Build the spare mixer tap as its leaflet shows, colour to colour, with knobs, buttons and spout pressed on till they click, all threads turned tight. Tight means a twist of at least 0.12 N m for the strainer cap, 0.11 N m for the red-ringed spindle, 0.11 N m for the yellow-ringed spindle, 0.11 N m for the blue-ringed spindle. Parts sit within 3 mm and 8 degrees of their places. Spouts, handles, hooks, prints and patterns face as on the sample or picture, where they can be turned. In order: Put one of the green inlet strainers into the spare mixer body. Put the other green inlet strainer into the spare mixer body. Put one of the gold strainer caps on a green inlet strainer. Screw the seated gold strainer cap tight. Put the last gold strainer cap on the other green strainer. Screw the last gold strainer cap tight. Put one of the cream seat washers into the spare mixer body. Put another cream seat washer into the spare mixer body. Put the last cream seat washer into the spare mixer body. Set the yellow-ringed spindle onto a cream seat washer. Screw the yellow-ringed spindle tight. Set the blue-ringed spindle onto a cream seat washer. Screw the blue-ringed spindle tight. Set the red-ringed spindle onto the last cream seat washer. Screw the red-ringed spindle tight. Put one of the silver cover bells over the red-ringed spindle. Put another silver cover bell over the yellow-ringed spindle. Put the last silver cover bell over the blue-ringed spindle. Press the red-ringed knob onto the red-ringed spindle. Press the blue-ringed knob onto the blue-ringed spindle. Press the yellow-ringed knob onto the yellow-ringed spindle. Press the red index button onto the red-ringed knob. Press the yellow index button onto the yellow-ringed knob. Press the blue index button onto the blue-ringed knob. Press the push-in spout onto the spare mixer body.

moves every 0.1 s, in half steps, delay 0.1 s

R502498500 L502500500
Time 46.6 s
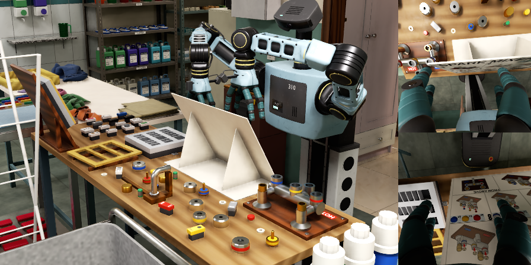C517 R500622701500600500551500414112t519434631i519566631m481566631r481434631e506562777 L534601631500600500449500586112t519566631i519434631m481434631r481566631e600559595

R502496500 L502496500
R502488502e500490498 L502488500e498490500
R502476502e500476500 L502476502e498476500
R502462502e498462498 L502462502e498462500
R502452500e498452498 L504450501e498452500
R502440500e500446498 L504440501e498446502
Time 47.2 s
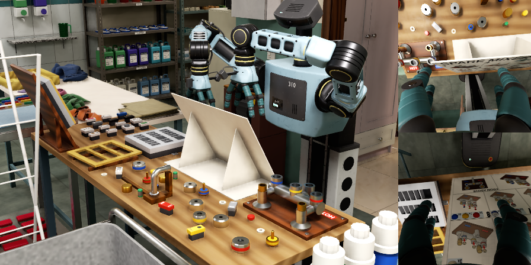C517 R500618701500600500551500414112t519434631i519566631m481566631r481434631e507559777 L534598631500600500449500586112t519566631i519434631m481434631r481566631e600556595

R502436500e502444498 L502436500e498446502
R502438502e502446500 L502440500e498448502
R502446502e500450498 L502446502e498450500
R502450502e498450498 L502450502e498450500
R502450500e498450498 L502450502e498450500
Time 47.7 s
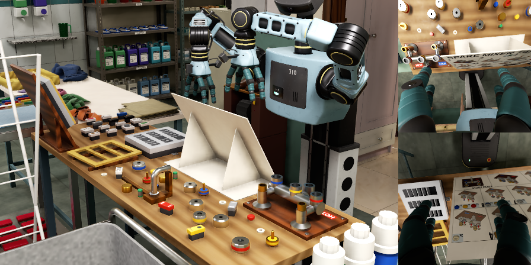C517 R500606701500600500551500414112t519434631i519566631m481566631r481434631e507547778 L534585631500600500449500586112t519566631i519434631m481434631r481566631e600544596

R504448499e500448498 L502448500e498450500
R504450499e500450498 L502450500e498450500
R502450502e498450498 L502452502e498452500
R502450502e498450498 L502450502e498450500
R502448502e498448498 L502448502e498450500
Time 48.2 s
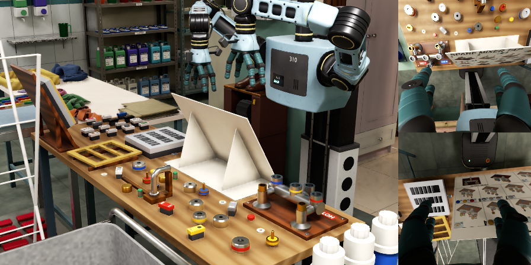C517 R500595701500600500551500414112t519434631i519566631m481566631r481434631e507536777 L534574631500600500449500586112t519566631i519434631m481434631r481566631e600533596

R502448502e500448498 L504446499e500448500
R502448502e500448498 L504448499e500450500
R502448500e500450498 L504448499e498450500
R502450500e498450498 L502452502e498452500
R502450500e498450498 L502450502e498450500
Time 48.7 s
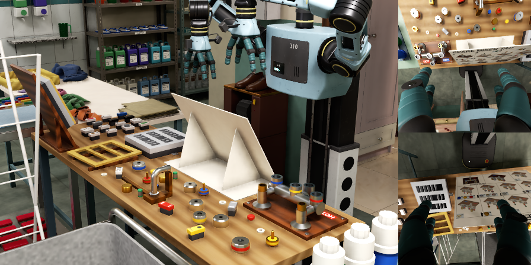C517 R500584701500600500551500414112t519434631i519566631m481566631r481434631e507525778 L534563631500600500449500586112t519566631i519434631m481434631r481566631e600522596

R502450502e498450498 L502450502e498450500
R504452501e498450498 L502450502e498450498
R504458501e498450498 L502458502e498452498
R504468499e498458496 L502470500e500462498
R502482500e498476498 L504482499e500478498
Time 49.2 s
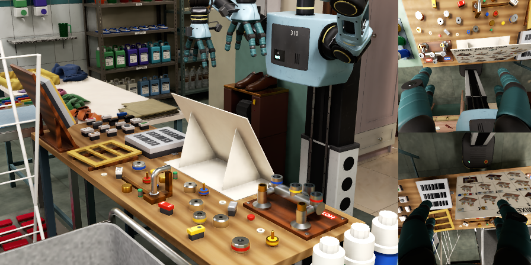C517 R500574701500600500551500414112t519434631i519566631m481566631r481434631e507514778 L534553631500600500449500586112t519566631i519434631m481434631r481566631e600511595

L504492499
hold
hold
hold
Rt500503500i500497500m500497500r500503500 L509502493
Rt500512500i500488500m500488500r500512500 L520508483
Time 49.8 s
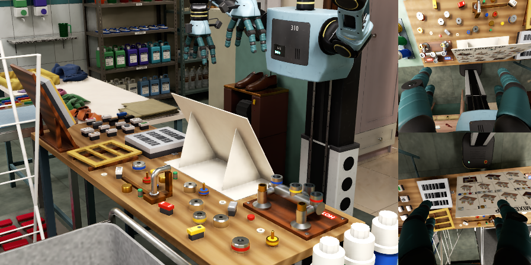C517 R500572701500600500551500414112t519434631i519566631m481566631r481434631e506511777 L534550631500600500449500586112t519566631i519434631m481434631r481566631e600509595

L536516467
Rt500511500i500489500m500489500r500511500 L550524453
Rt500511499i500490499m500490499r500510499 L566532437
Rt500511500i500489500m500489500r500511500 L579540425
Rt500511500i500489500m500489500r500511500 L586544418e596560463
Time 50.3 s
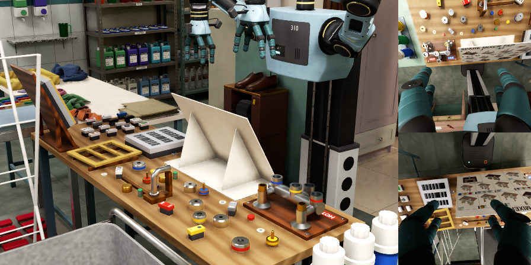C517 R500571701500600500551500414090t519447631i519553632m481553632r481447632e506511777 L539554625500600500449500586112t519566631i519434631m481434631r481566631e608514590

Rt500512500i500488500m500488500r500512500 L588546416e601566471
R502498502t500512500i500489500m500489500r500511500 L588546416e600570481
Rt500512500i500489500m500489500r500511500 L588546416
Rt500512500i500488500m500488500r500512500 L586546416
Rt500511500i500488500m500488500r500512500 L586546416
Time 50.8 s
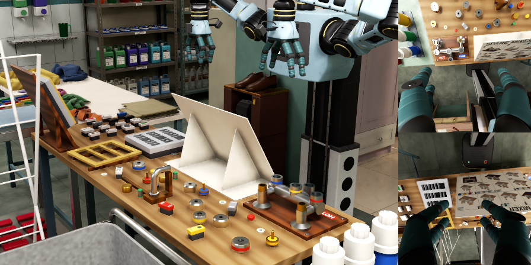C517 R500571701500600500551500414053t519467631i519536631m481536631r481464631e506511777 L559565606499600501449499586112t519566631i519434631m481434631r481566631e630529584

Rt500505500i500488500m500488500r500512500 L586546416
Rt500504500i500494500m500494500r500506500 L586544418
Ri500498499m500498499r500502499 L579540427
Rt500507499i500493498m500493498r500507498 L567534439
Rt500501500i500498500m500498500r500502500 L551524455
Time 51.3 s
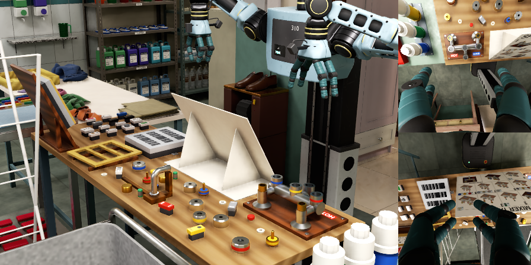C517 R500571701500600500551500414030t519477631i519524631m481524631r481476631e506511777 L577574588499600501449499586112t519566631i519434631m481434631r481566631e649548587

L534516469
L518508484
hold
L502500500
hold
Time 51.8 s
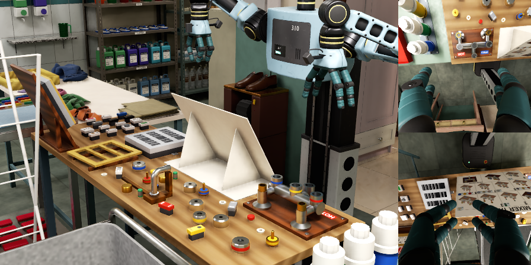C517 R500571701500600500551500414027t519478631i519522631m481522631r481478631e506511777 L585578581500600500449500586112t519566631i519434631m481434631r481566631e654553590

hold
hold
L502498504
R503498506 L502496504
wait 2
L501498504
hold
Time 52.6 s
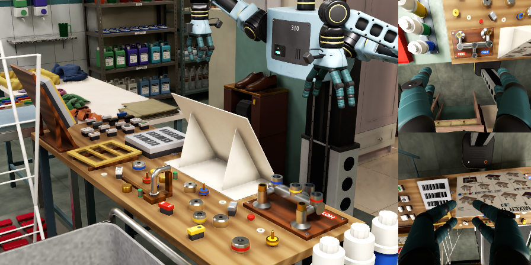C517 R500571702500600500551500414027t519478631i519522631m481522631r481478631e507511778 L585578581500600500449500586112t519566631i519434631m481434631r481566631e654553590

hold
B500500502
B502500510
B504500521
B506499532
B508499542
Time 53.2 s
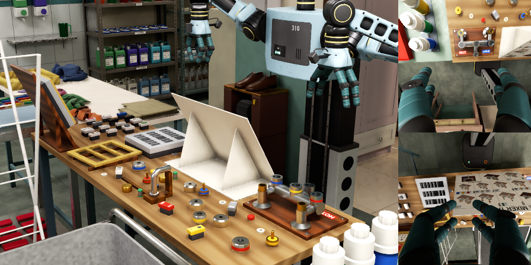C517 R500571697500600500555500416027t519478631i519522631m481522631r481478631e504511775 L589578580500600500445500584112t519566631i519434631m481434631r481566631e657553591

B511499552
B512499561
B513499569
B514499575
B516499579
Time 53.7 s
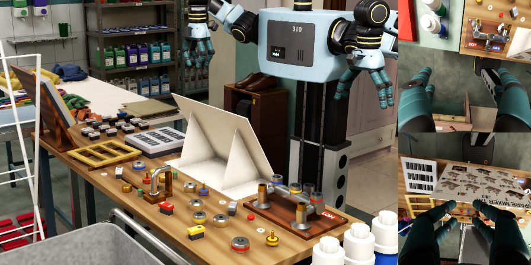C517 R499571673500600500571500429027t519478631i519522631m481522631r481478631e488511752 L610578577500600500429500571112t519566631i519434631m481434631r481566631e673553601

B516499582
B516500584
B516500584
B516499582
B516499579
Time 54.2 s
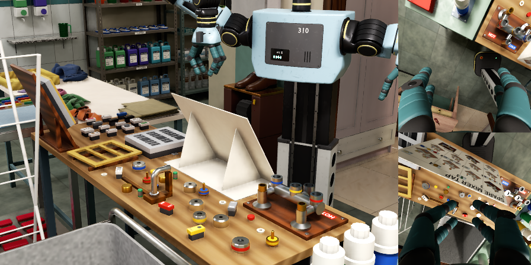C517 R505571643500600500587500451027t519478631i519522631m481522631r481478631e474511713 L638578580500600500413500549112t519566631i519434631m481434631r481566631e694553622

B515499574
B513499568
B511499560
B510499552
B508500542
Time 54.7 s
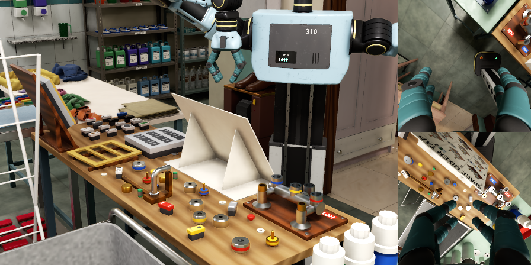C517 R520571615500600500597500476027t519478631i519522631m481522631r481478631e470511676 L665578590500600500403500524112t519566631i519434631m481434631r481566631e707553645

B506500532
B504500520
B502499509
hold
hold
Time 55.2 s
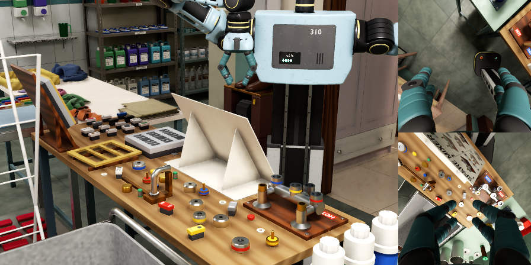C517 R526571607500600500599500484027t519478631i519522631m481522631r481478631e472511661 L673578595500600500401500516112t519566631i519434631m481434631r481566631e710553655

hold
hold
hold
R489502506500496500500 Lt500495500i500505500m500505500r500495500
R475502511500490500500e479526511 Lt500488500i500512500m500512500r500488500
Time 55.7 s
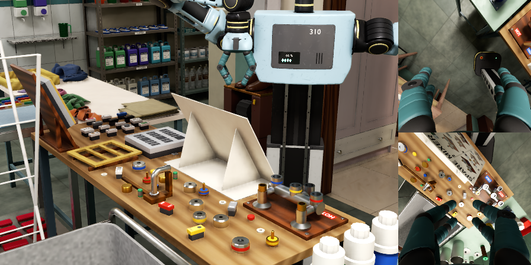C517 R526571608500600500599500484027t519478631i519522631m481522631r481478631e472511661 L673578595500600500401500516112t519566631i519434631m481434631r481566631e710553654

R452506522500480500500e463550525 Lt500488500i500512500m500512500r500488500
R431508529500470500500e453566540 Lt500489500i500511500m500511500r500489500
R408512538500460500500e445588558 Lt500489500i500511500m500511500r500489500
R393514542500452500500 Lt500489500i500511500m500511500r500489500
R383516547500448502500 Lt500489500i500511500m500511500r500489500
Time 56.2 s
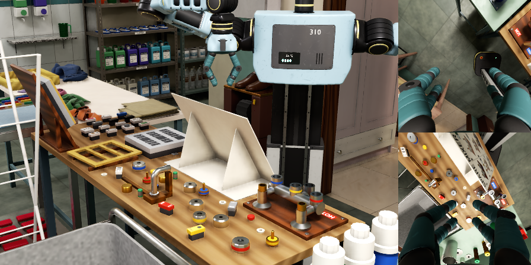C517 R513573612501600500600499504027t519478631i519522631m481522631r481478631e464522668 L673578595500600500401500516082t519548631i519450631m481450631r481550631e710553654

R379518550500446502500 Lt500489500i500511500m500511500r500489500
R379516550500446502500 Lt500489500i500511500m500511500r500489500
R383516547500446502500 Lt500488500i500511500m500511500r500489500
R393514544501452504500 Lt500488500i500512500m500512500r500488500
R408514538502458504500 Lt500488500i500512500m500512500r500488500
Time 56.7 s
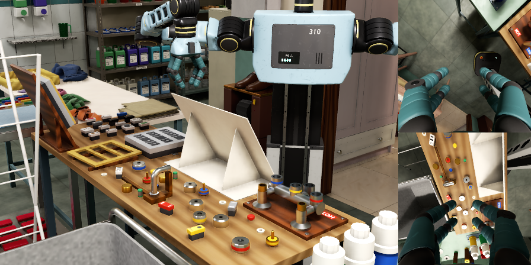C517 R488576622502600499590499543027t519478631i519522631m481522631r481478631e457546686 L673578595500600500401500516050t519531631i519465632m481465632r481535632e710553654

R431510529502470504500 Lt500494500i500511500m500511500r500489500
R452506520502478502500 Lt500496500i500506500m500506500r500494500
R476502513500488502500 Lt500497499i500504499m500504499r500496499
Lt500492498i500510497m500510497r500490497
R499500504 Lt500499500i500502500m500502500r500498500
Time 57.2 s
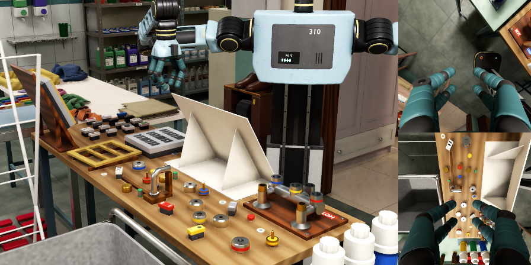C517 R476578627501600500581499559027t519478631i519522631m481522631r481478631e458555694 L673578595500600500401500516030t519522631i519476631m481476631r481524631e710553654

hold
Li500497501m500497501r500503501
Lt500502500
hold
hold
R500498500
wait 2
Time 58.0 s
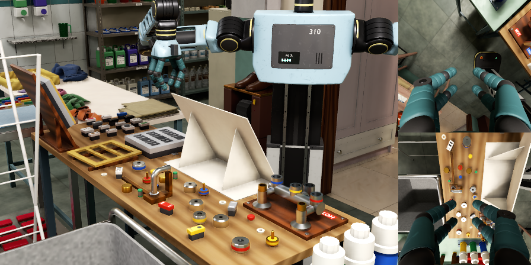C517 R476578627500600500581500559027t519478631i519522631m481522631r481478631e458555694 L673578595500600500401500516027t519522631i519478631m481478631r481522631e710553654

L502500502
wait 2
B500499497
B501495490
B502488478
L494498503 B502481466
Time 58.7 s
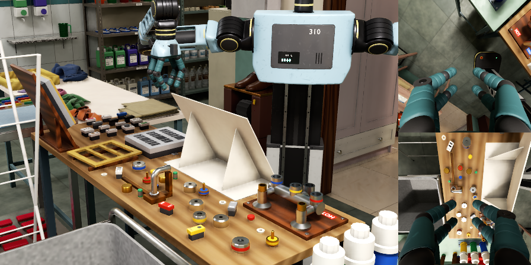C517 R475578628500600500581500558027t519478631i519522631m481522631r481478631e458555695 L672578594500600500401500517027t519522631i519478631m481478631r481522631e709553653

B502475454
B503470444
B503466435
B503462429
B503459423
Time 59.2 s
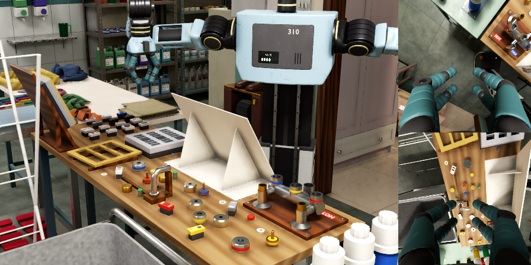C517 R452578649500600500590499544027t519478631i519522631m481522631r481478631e447555718 L640578582500600500406500533027t519522631i519478631m481478631r481522631e688553634

B503457420
B503457417
B503456417
B503457419
B502459423
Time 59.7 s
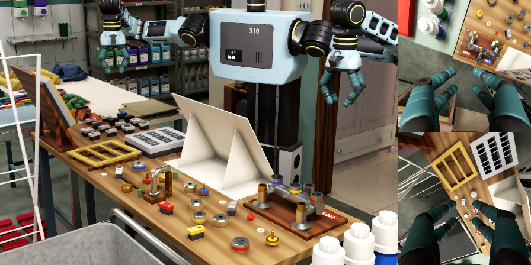C517 R424578692501600500599499516027t519478631i519522631m481522631r481478631e439555760 L586578575500600500419500559027t519522631i519478631m481478631r481522631e646553611

B502462429
B503466436
B503471444
R506498497 B502476454
B502481465
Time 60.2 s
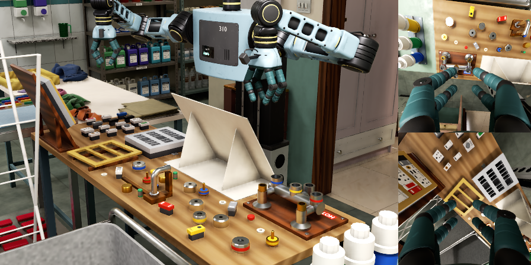C517 R411578735501600500600499492027t519478631i519522631m481522631r481478631e442555797 L539578582500600500436500577027t519522631i519478631m481478631r481522631e607553602

B502488477
B501494489
hold
hold
hold
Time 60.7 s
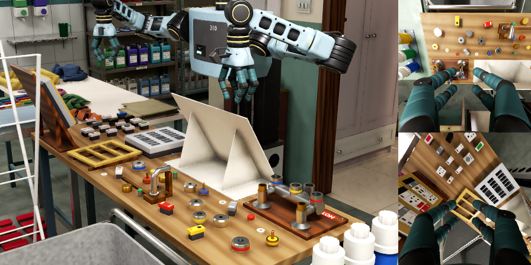C517 R409578748501600500599499484027t519478631i519522631m481522631r481478631e445555808 L525578586500600500442500581027t519522631i519478631m481478631r481522631e594553601

hold
hold
L493504511500502500500
L486512518500506500500
L472524530500512500500
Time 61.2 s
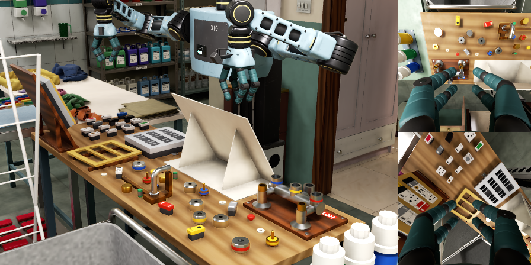C517 R409578748501600500599499484027t519478631i519522631m481522631r481478631e445555807 L525578586500600500442500581027t519522631i519478631m481478631r481522631e594553601

L457534542500516500500
L441546558500522500500
L428556570500526502500
L421562577500528502500
L420564579500528502500
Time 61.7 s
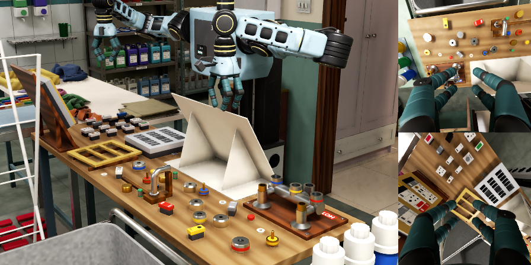C517 R409578748500600500599500484027t519478631i519522631m481522631r481478631e445555808 L515586595501600500453501588027t519522631i519478631m481478631r481522631e589548597

L424564581500528502500
L426564584502530502500e403452470
L431564588502530504500
L435564591502530504500
L440564595502530504500
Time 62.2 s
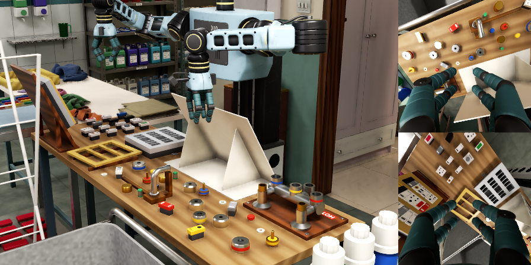C517 R409578748500600500599500484027t519478631i519522631m481522631r481478631e445555808 L498600612501600499473501596027t519522631i519478631m481478631r481522631e570538590

L444564598502530502500
L446564598500530502500
L448566599500530502500
L456564598502528504500
L470562597502528504500e387516529
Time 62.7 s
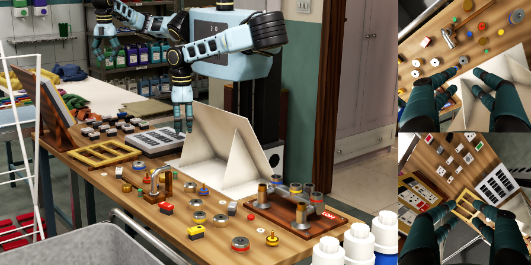C517 R409578748500600500599500484027t519478631i519522631m481522631r481478631e445555808 L485615633502600499495501600027t519522631i519478631m481478631r481522631e542536589

L487554586502526504500
L501544572502524502500
L513532553502518502500
L517522536
L514512518500506502500
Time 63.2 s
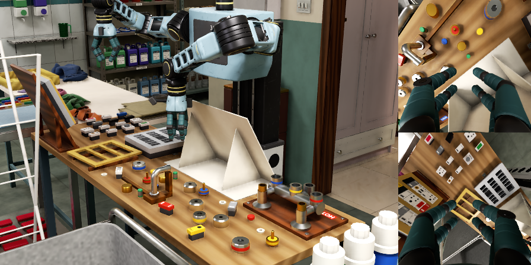C517 R409578748501600500599499484027t519478631i519522631m481522631r481478631e445555808 L482626650501600500513500599027t519522631i519478631m481478631r481522631e523539594

L509504509
hold
hold
hold
hold
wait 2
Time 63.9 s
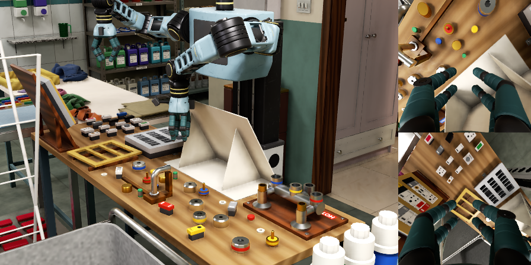C517 R409578748501600500599499484027t519478631i519522631m481522631r481478631e445555808 L483627653500600500516500599027t519522631i519478631m481478631r481522631e521540595

hold
L504500498
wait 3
L495502493
L486506488
L475518481
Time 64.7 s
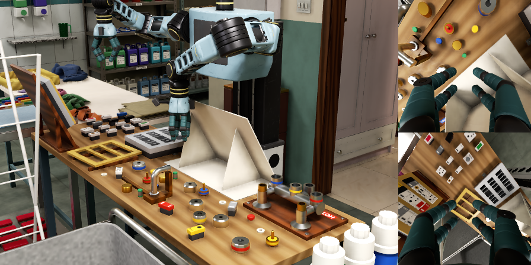C517 R409578748501600500599499484027t519478631i519522631m481522631r481478631e445555808 L483627653500600500516500599027t519522631i519478631m481478631r481522631e522540595

L471530478
L469548476
L475562479
L493574491
L513576504
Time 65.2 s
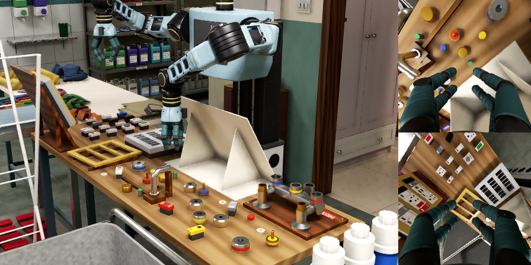C517 R409578748501600500599499484027t519478631i519522631m481522631r481478631e445555808 L477635648501600500516500599027t519522631i519478631m481478631r481522631e520545596

L530568516
L537554521
L535536522
L528522516
L519512510
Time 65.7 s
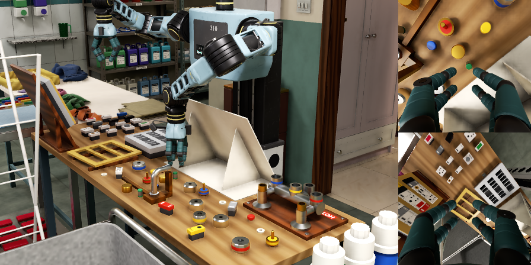C517 R409578748501600500599499484027t519478631i519522631m481522631r481478631e445555808 L480648650500600500516500599027t519522631i519478631m481478631r481522631e517553597

hold
hold
hold
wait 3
L502510502e493502505
L502524504e487510510
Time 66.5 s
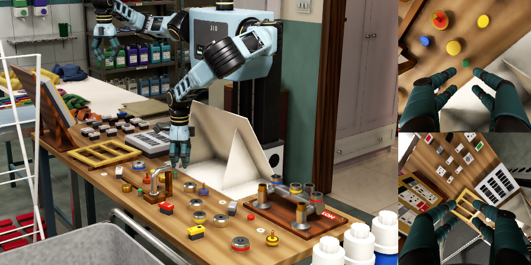C517 R409578748501600500599499484027t519478631i519522631m481522631r481478631e445555808 L483650652500600500516500599027t519522631i519478631m481478631r481522631e517554597

L502540504
L502548504
L502542502
L502530500
hold
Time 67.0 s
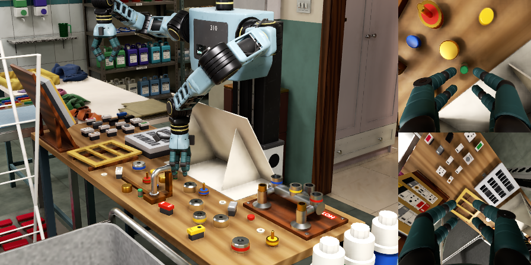C517 R409578748501600500599499484027t519478631i519522631m481522631r481478631e445555808 L483659653501600500516500599027t519522631i519478631m481478631r481522631e514558599

L504506499
hold
Lt500494500i500506500m500506500r500494500
Lt500497500i500502500m500502500r500498500
Lt500496499i500508498m500508498r500492498
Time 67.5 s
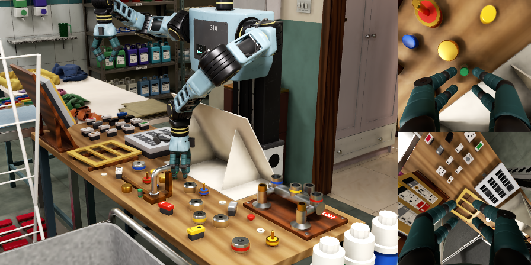C517 R409578748501600500599499484027t519478631i519522631m481522631r481478631e445555808 L483660653500600500516500599026t519521631i519479631m481479631r481521631e514560600

Lt500495500i500505500m500505500r500495500
Lt500496500
Lt500497501i500503501m500503501r500497501
Lt500501500i500499500m500504500r500496500
Lt500497499i500505498m500505498r500495498
Lt500493497i500511496m500510496r500490496
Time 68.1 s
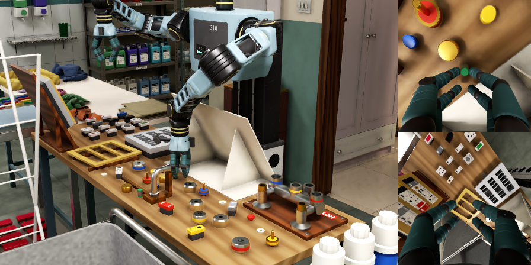C517 R409578748501600500599499484027t519478631i519522631m481522631r481478631e445555808 L483660653500600500516500599014t519515631i519485631m481487631r481513631e514560600

Lt500489495i500516493m500513493r500487493
Lt500490496r500489495
L502498500t500490496i500516493m500509496r500491496
L502494500m500508497
L502482500
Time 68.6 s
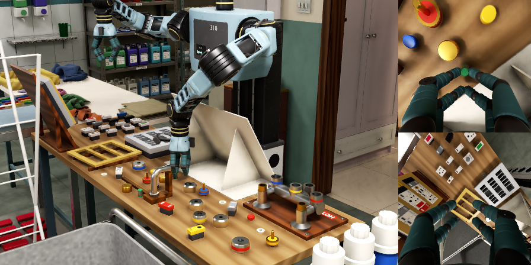C517 R409578748501600500599499484027t519478631i519522631m481522631r481478631e445555808 L483660653500600500516500599010t519513630i519487630m481494628r481506628e514560600

L502470500
L504458499
L504450499
L504454499
L502464500
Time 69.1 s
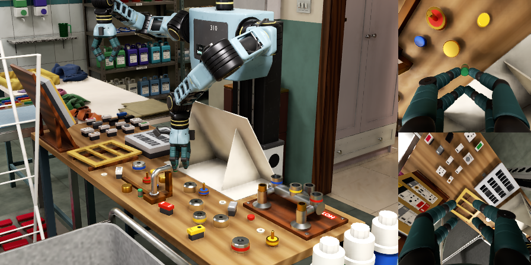C517 R409578748501600500599499484027t519478631i519522631m481522631r481478631e445555808 L483652653500600500516500599010t519513630i519487630m481494628r481506628e516556598

L502480500
hold
L502496500
hold
hold
L495494493500494500500
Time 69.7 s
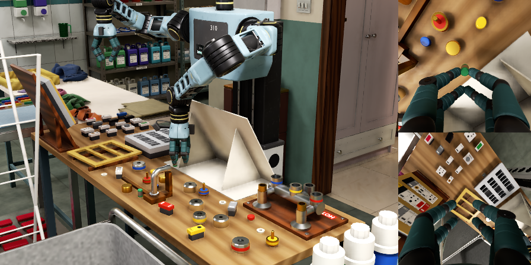C517 R409578748501600500599499484027t519478631i519522631m481522631r481478631e445555808 L483649653500600500516500599010t519513630i519487630m481494628r481506628e517553597

L488488483500488500500
L481472466500478500500
L484458452500470502500
L490440435500460502500
L500430425500454500500
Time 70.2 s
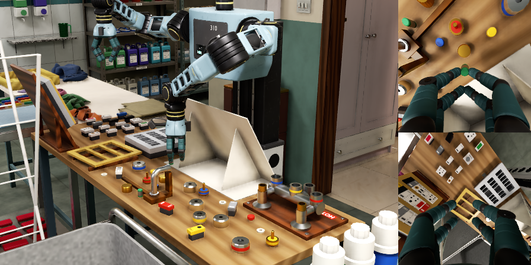C517 R409578748501600500599499484027t519478631i519522631m481522631r481478631e445555808 L480645648500600500505500600010t519513630i519487630m481494628r481506628e520550595

L521430415500448500500e588456466
L541436410500446500500
L558452404500446500500
L570468400500446498500
L577482395500446498500e646518489
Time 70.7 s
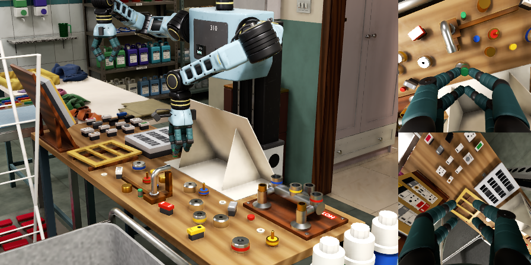C517 R409578748501600500599499484027t519478631i519522631m481522631r481478631e445555808 L486630628499600501464499593010t519513630i519487630m481494628r481506628e540542588

L581490393500446498500e644530503
L583494392498446498500e643538514
L585496394498446498500
L585494396498446498500
L588496398498446498500
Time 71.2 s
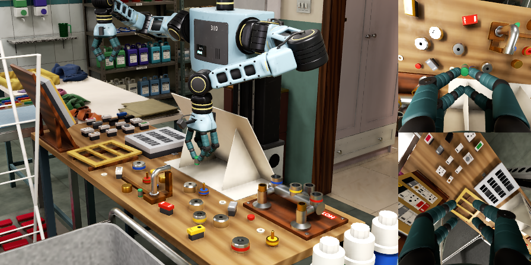C517 R409578748501600500599499484027t519478631i519522631m481522631r481478631e445555808 L503628605499600501430499572010t519513630i519487630m481494628r481506628e572548589

L595498405498446498500
L602502414500446498500
L611506425500446498500
L617510434500446498500e581526568
L621514440498446498500
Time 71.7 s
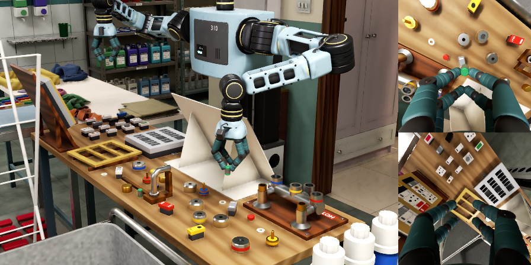C517 R409578748501600500599499484027t519478631i519522631m481522631r481478631e445555808 L521628587499600501409498542010t519513630i519487630m481494628r481506628e594552601

L624514444498446498500
L624514446498446498500
L624514446500446498500e546510563
L620516448500448498500e535512554
L613518451500452498500e526512543
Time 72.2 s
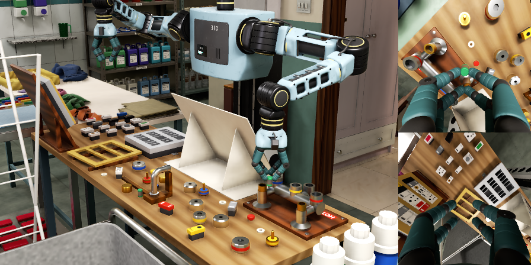C517 R409578748501600500599499484027t519478631i519522631m481522631r481478631e445555808 L549631574499600501400499499010t519513630i519487630m481494628r481506628e609556616

L594522460499460496500e516508528
L573524468499468496500
L548522480498480498500
L527518490498488498500
hold
